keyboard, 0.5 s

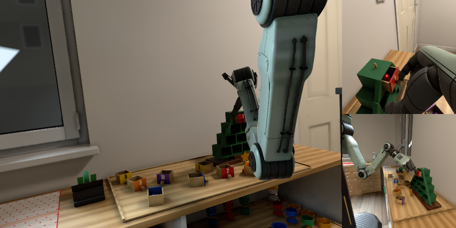R 305 152 1078, -28 78 55, 89 0 45, 41, tips 19 15 149, 19 98 150, 8 52 90, -13 48 79. Base. Camera 391, -1 10 99, 100 10 0

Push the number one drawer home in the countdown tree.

> a12 f1 w23 x1
